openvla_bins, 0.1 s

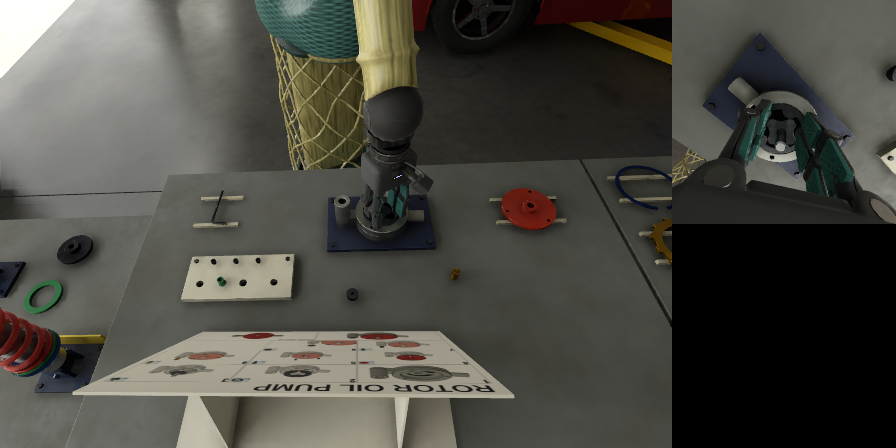R 97 -30 713, 6 58 81, -88 41 -23, 42. Base. Camera 632, -6 -59 -81

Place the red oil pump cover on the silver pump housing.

128 126 125 128 128 128 96 128 128 128
